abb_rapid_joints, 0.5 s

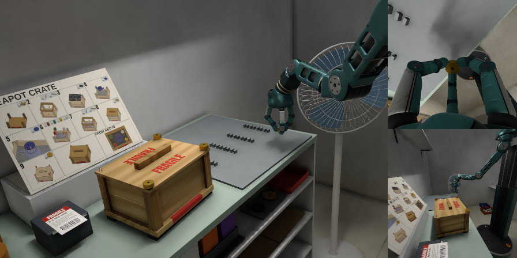R joints 49 31 64 27 -64 134, 458 -368 92, 0 -1 -100, -99 16 0, 20, tips 0 -18 151, 16 9 151, -17 10 151. Torso joints 837. Base. Camera 147 851 619, 45 -81 -37, -89 -45 -11
MoveAbsJ [49.1,31.0,63.5,27.1,-64.1,134.5], vmax, fine, tool0;
g_MoveTo 20.4;
Set_thumb [0.0,-17.7,150.8];
Set_index [15.8,9.1,150.8];
Set_middle [-17.0,9.8,151.5];
Set_torso [837.0];
Set_base [0.0,0.0,0.0];

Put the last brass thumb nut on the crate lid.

MoveAbsJ [50.0,39.0,62.0,35.1,-80.7,119.2], vmax, fine, tool0;
g_MoveTo 5.7;
Set_thumb [0.0,6.7,136.2];
Set_index [-15.2,-7.9,128.8];
Set_middle [16.0,-9.2,125.5];
Set_base [0.1,0.0,0.0];
